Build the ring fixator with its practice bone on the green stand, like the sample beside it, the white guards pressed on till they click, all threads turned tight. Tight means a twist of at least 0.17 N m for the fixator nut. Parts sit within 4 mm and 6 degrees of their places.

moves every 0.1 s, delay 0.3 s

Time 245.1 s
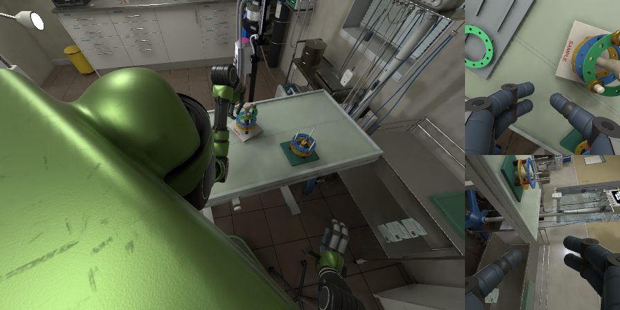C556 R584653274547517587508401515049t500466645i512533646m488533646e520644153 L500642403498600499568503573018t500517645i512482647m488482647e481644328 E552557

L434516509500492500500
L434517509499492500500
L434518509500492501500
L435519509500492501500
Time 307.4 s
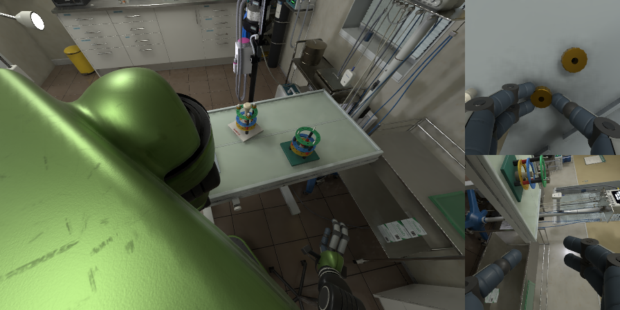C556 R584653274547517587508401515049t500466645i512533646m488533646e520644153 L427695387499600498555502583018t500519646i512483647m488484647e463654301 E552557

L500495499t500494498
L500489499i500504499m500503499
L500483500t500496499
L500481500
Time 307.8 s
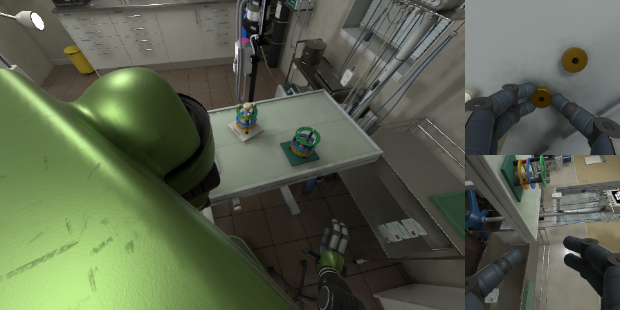C556 R584653274547517587508401515049t500466645i512533646m488533646e520644153 L427695387499600498555502583017t500518645i512483646m488485647e463654301 E552557

L500485500
hold
hold
hold
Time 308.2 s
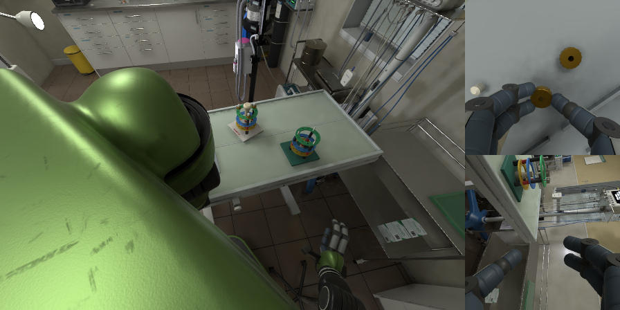C556 R584653274547517587508401515049t500466645i512533646m488533646e520644153 L427690387499600498555502583017t500518645i512483646m488485647e462653302 E552557

L503485499500503500500
L507470499500505500500
L517455500500508500500
L528451499499510500500
L540452500499512500500
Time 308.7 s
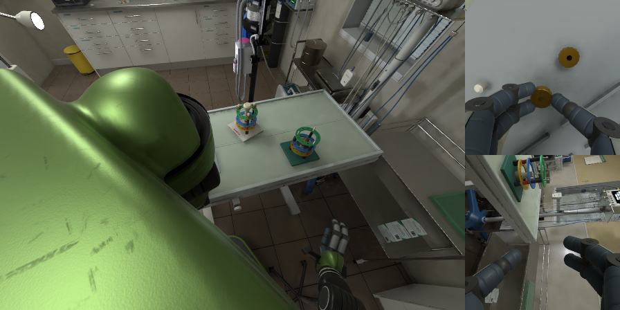C556 R584653274547517587508401515049t500466645i512533646m488533646e520644153 L428687387499600498557502582017t500518645i512483646m488485647e462653303 E552557

L548456500499512500500t500494499i500505499m500504499
L555462500500513499500t500494498m500505498
L558467500500512499500
L560472500500512499500t500494498i500506498
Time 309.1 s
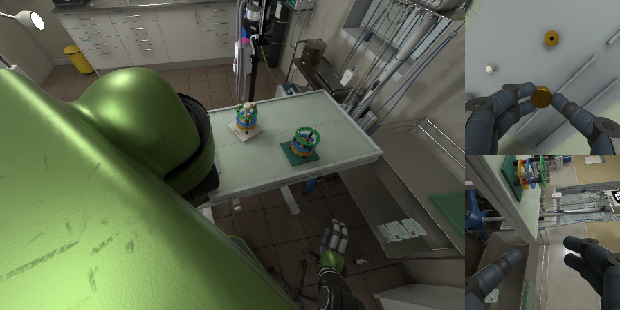C556 R584653274547517587508401515049t500466645i512533646m488533646e520644153 L438670387498600498566503575017t500518645i512483646m488485647e463652307 E552557

L561476501499512499500
L562479501499512499500
L563481501500512499500
L564483500500512500500
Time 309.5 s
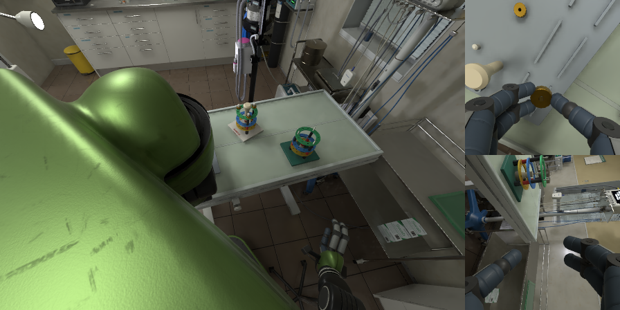C556 R584653274547517587508401515049t500466645i512533646m488533646e520644153 L455660387498600498576503565016t500517645i512483647m488485646e466652309 E552557

L565485500500512500500i500505498m500504499
L565487501500512499500i500506498
L565488501499512499500
L564490500499512499500
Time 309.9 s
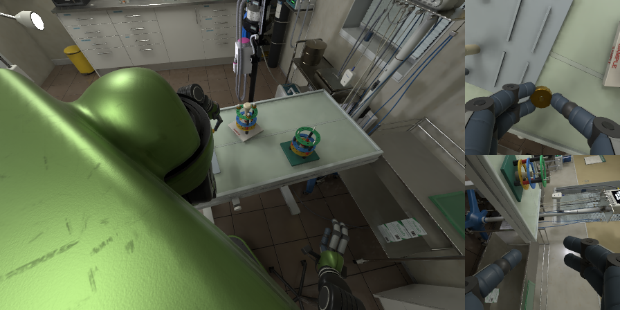C556 R584653274547517587508401515049t500466645i512533646m488533646e520644153 L480653388497600498585504552016t500518645i512483647m488485646e473651314 E552557

L565490500500513499500t500495498i500505498
L565492500500512499500t500496499m500504499
L565492501500512499500t500495498
L565494500500512499500
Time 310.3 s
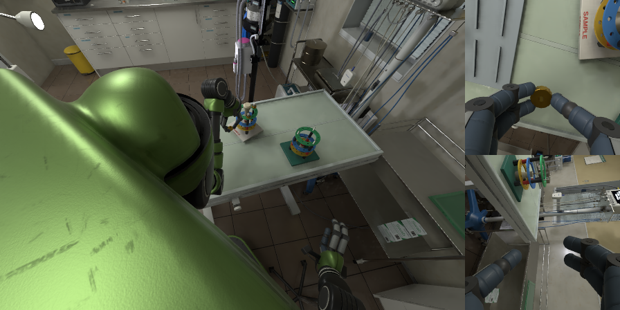C556 R584653274547517587508401515049t500466645i512533646m488533646e520644153 L503649388497600497592504539016t500518645i512483647m488485647e480649319 E552557

L565495500500512499500i500504499m500503499
L565496500500512500500i500505499m500504499
L565497501500512500500t500494498m500505498
L565498500500512499500i500506498
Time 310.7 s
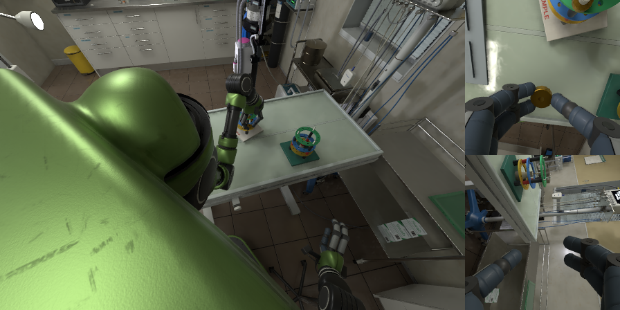C556 R584653274547517587508401515049t500466645i512533646m488533646e520644153 L527647388497600497597504524017t500518645i512483646m488485647e490645324 E552557

L565499500500512499500
L565500500500512499500
L565502500500512499500
L563505500500512499500
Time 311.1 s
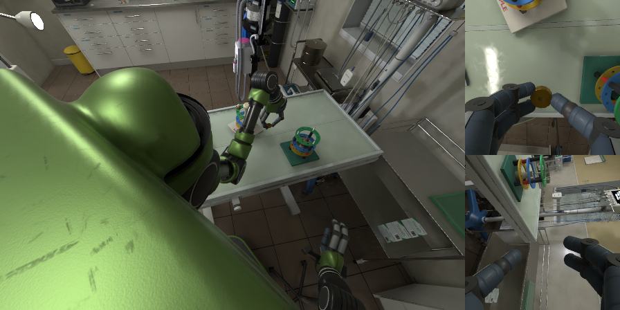C556 R584653274547517587508401515049t500466645i512533646m488533646e519644153 L550646389496600497599504510016t500518645i512483647m488485647e501640328 E552557

L559507500501511499500
L547510501501509499500
L533511500501507499500
L516508500
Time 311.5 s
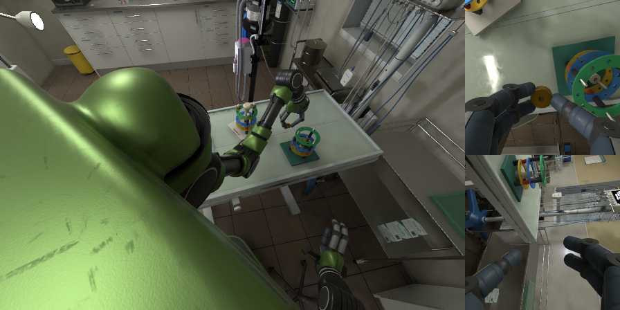C556 R584653274547517587508401515049t500466645i512533646m488533646e519644153 L570647389496600497600504497016t500518645i512483647m488485647e510634331 E552557

hold
L500500500t500496499i500504498m500503499
hold
hold
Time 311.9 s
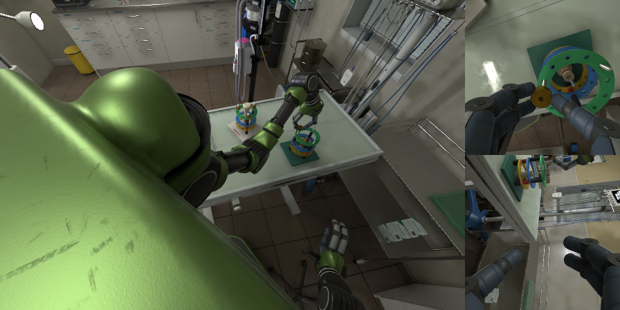C556 R583653273547517587509401515049t500466645i512533646m488533646e519644153 L584651389496600498599504487016t500518645i512483647m488485647e517629332 E552557

Li500504499
hold
hold
L498499499
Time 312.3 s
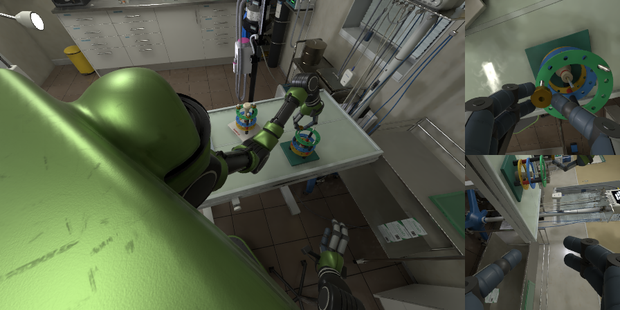C556 R583653273547517587508401515049t500466645i512533646m488533646e519644153 L584652389496600498599503487017t500518645i512483646m488485647e517629332 E552557

hold
hold
hold
L499504499500501500500
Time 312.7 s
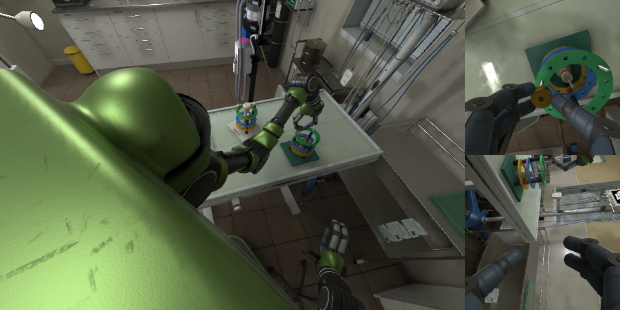C556 R583653273547517587508401515049t500466645i512533646m488533646e519644153 L584652389496600498599503487017t500518645i512483646m488485647e517629332 E552557

L499509499
L499513499
L499514499
L499515499
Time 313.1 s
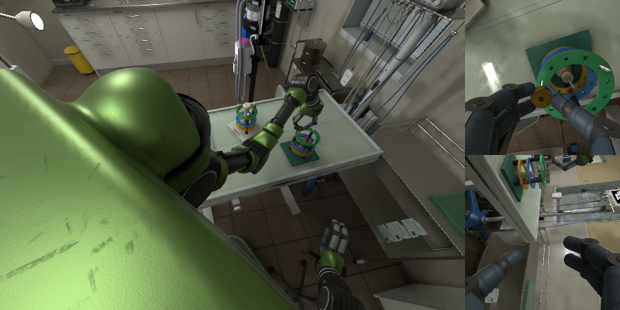C556 R583653273547517587508401515049t500466645i512533646m488533646e519644153 L584653389496600498599503486017t500518645i512483646m488485647e516630332 E552557

L499516499
L499511499
hold
hold
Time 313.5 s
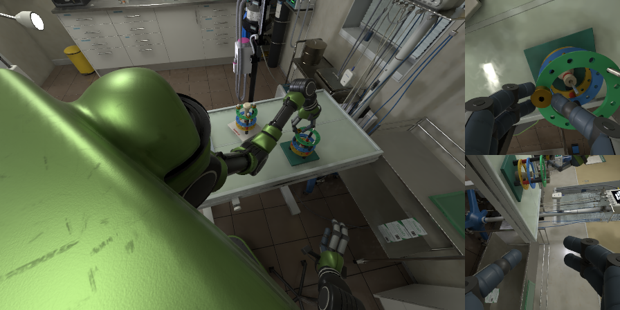C556 R583653273547517587508401515049t500466645i512533646m488533646e519644153 L583659389496600498599503486017t500518645i512483646m488485647e515631330 E552557

hold
Lt500498499i500502499m500501499
Lt500499500i500501500m500501500
Lt500502500i500498500m500498500
Lt500503500i500497500m500497500
Lt500504500i500496500m500496500
Lt500505500i500495500m500493500
Lt500503500i500497500
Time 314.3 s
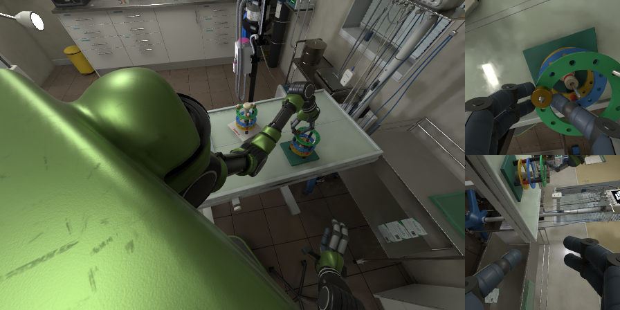C556 R584653274547517587508401515049t500466645i512533646m488533646e519644153 L583660389496600498599503486019t500519645i512482647m488484647e515632330 E552557

Li500498500
hold
hold
hold
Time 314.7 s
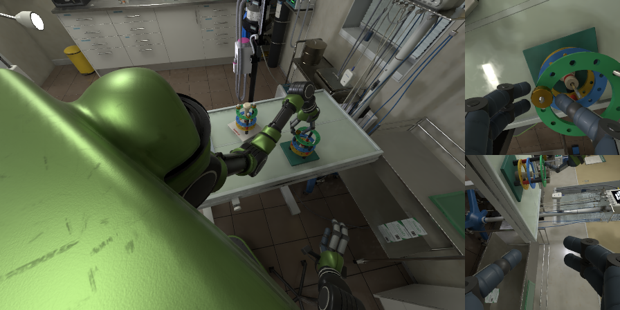C556 R583653274547517587508401515049t500466645i512533646m488533646e519644153 L583660389496600498599503486029t500524645i512478646m488478647e515632330 E552557

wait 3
L500491500
L500477499
L490467500500498500500
L472468501500494500500
L453478502500489500500
L440491502500486500500
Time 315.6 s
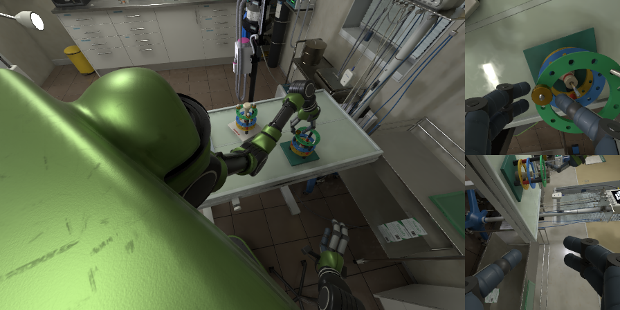C556 R583653273547517587508401515049t500466645i512533646m488533646e519644153 L584656389496600498599503486030t500524645i512477647m488477647e516630331 E552557

L434501503500485500500
L432508503500485500500
L433510503500485500500
L433511503500485501500
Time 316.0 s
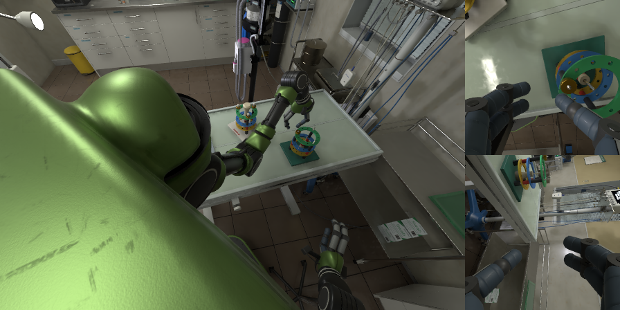C556 R583653273547517587508401515049t500466645i512533646m488533646e519644153 L568649390497600498600503499030t500524645i512477647m488477647e506637330 E552557

L433512503500485501500
L433513503500485501500
L434513502500485501500
L434514502500485501500
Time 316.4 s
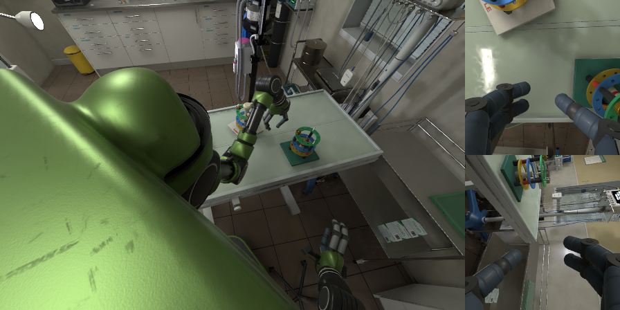C556 R584653274547517587508401515049t500466645i512533646m488533646e519644153 L544653392498600498598503518030t500524645i512477647m488477647e494644324 E552557

L434514503500485501500
L434515503501485500500
L434515503501485500500
L434516502501485501500
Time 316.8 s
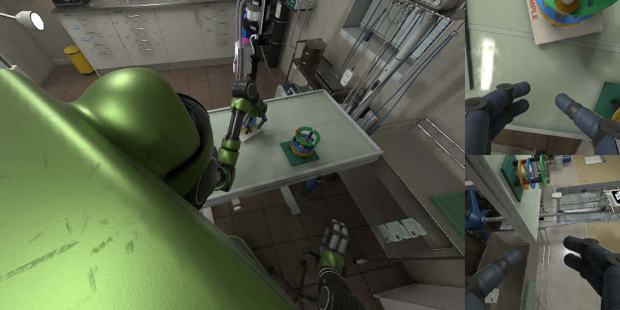C556 R584653274547517587508401515049t500466645i512533646m488533646e520644153 L521658393498600497593503536030t500524645i512477647m488477647e484648318 E552557

L434516502500485501500
L434517502500485501500
L435517503500485501500
L435517503500485501500
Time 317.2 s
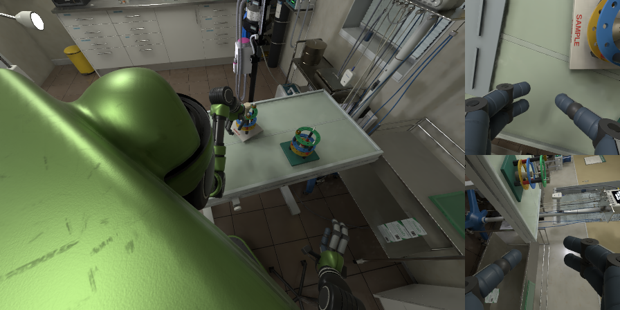C556 R584653274547517587508401515049t500466645i512533646m488533646e520644153 L498663395499600498585503552030t500524645i512477647m488477647e476651313 E552557

L435517503501485501500
L435518503501485501500
L435519502501485501500
L435519502500485501500
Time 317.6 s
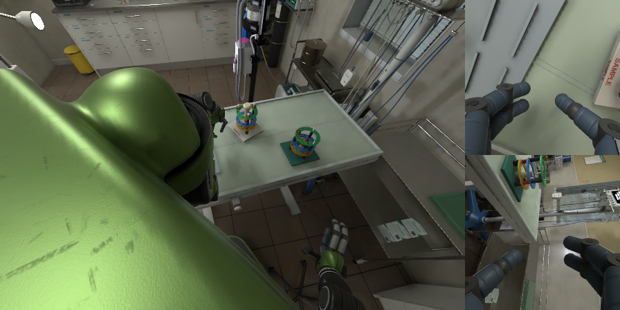C556 R584653274547517587508401515049t500466645i512533646m488533646e520644153 L475670397499600497574503567030t500524645i512477647m488477647e470652310 E552557

L436520503500485501500
L436521503500485501500
L438522503501485501500
L440523502501485501500
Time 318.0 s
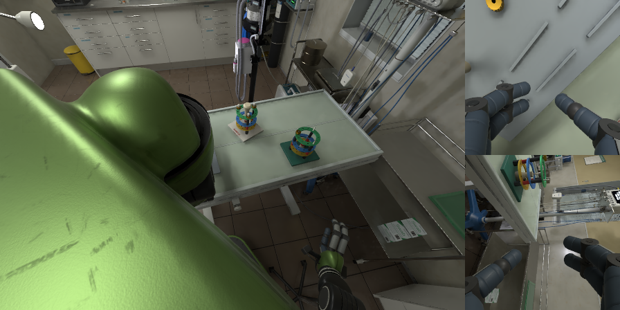C556 R584653274547517587508401515049t500466645i512533646m488533646e520644153 L452677398499600497561503579030t500524645i512477647m488477647e465652309 E552557

L449523502501487501500
L461521501501490501500
L476516500500493501500
L489508499
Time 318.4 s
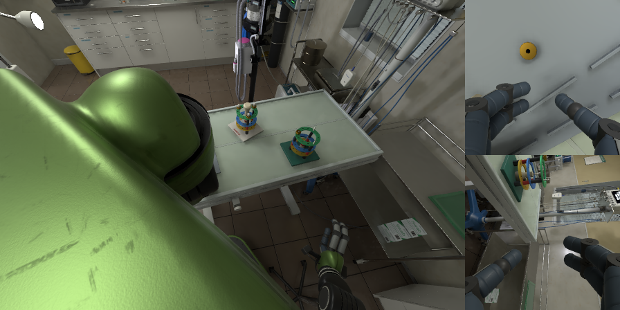C556 R584653274547517587508401515049t500466645i512533646m488533646e520644153 L430685400499600497545503589030t500524645i512477647m488477647e459650311 E552557

L497502499
hold
hold
hold
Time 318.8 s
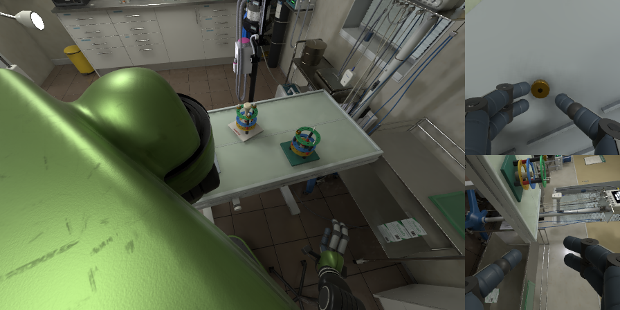C556 R584653274547517587508401515049t500466645i512533646m488533646e520644153 L422690400499600497538503593030t500524645i512477647m488477647e458650312 E552557

hold
L501499499
L502499499
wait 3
L500504499501500500500
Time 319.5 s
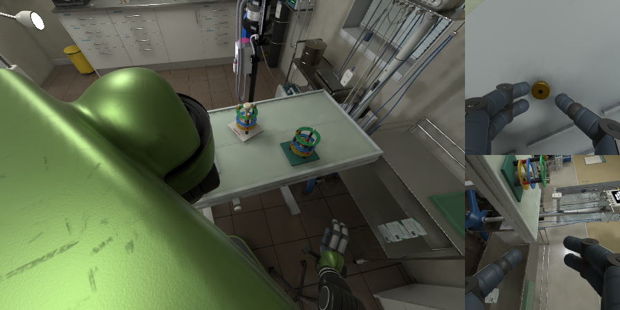C556 R584653274547517587508401515049t500466645i512533646m488533646e520644153 L422690400499600497538503593030t500524645i512477647m488477647e458650312 E552557

L499509498
L499513498
L499513498
L500509499
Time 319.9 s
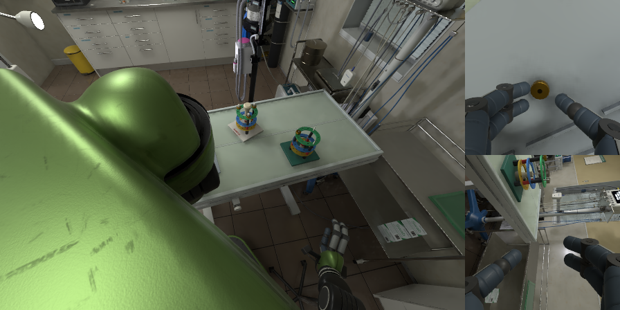C556 R584653274547517587508401515049t500466645i512533646m488533646e520644153 L422692400499600498538503593030t500524645i512477647m488477647e458650311 E552557

hold
hold
Lt500496500i500504500m500504500
Li500505500m500505500
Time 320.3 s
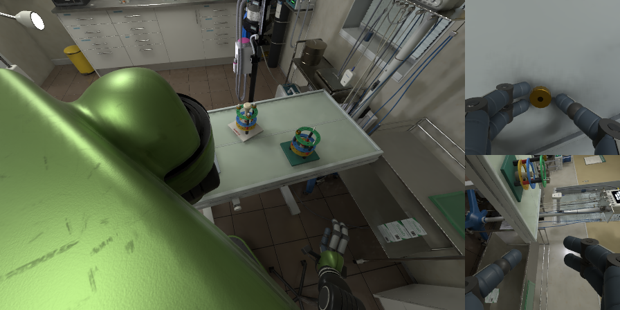C556 R584653274547517587508401515049t500466645i512533646m488533646e520644153 L422695400499600498538503593030t500524645i512477647m488477647e458650311 E552557

Lt500496500m500505500
Lt500496500i500505500m500505500
Lt500496500i500505500m500505500
Lt500496500i500505500m500505500
Lt500499500i500501500m500501500
